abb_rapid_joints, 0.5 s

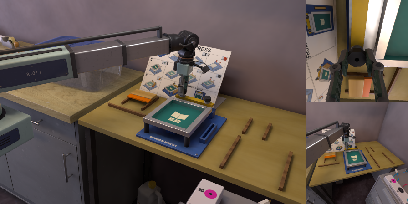R joints 33 94 166 166 0 -94 -128, 716 -425 98, 0 1 -100, -100 -10 0, 31. Torso joints 681. Base. Camera -402 -900 644, 78 44 -45, 50 -86 4
MoveAbsJ [32.6,93.9,166.0,166.0,0.4,-94.0,-128.1], vmax, fine, tool0;
g_MoveTo 30.9;
Set_torso [681.1];
Set_base [0.0,0.0,0.0];

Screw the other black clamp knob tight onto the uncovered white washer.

MoveAbsJ [32.5,93.9,166.4,166.4,0.1,-94.1,-60.4], vmax, fine, tool0;
g_MoveTo 0.5;
Set_base [0.0,0.2,0.0];
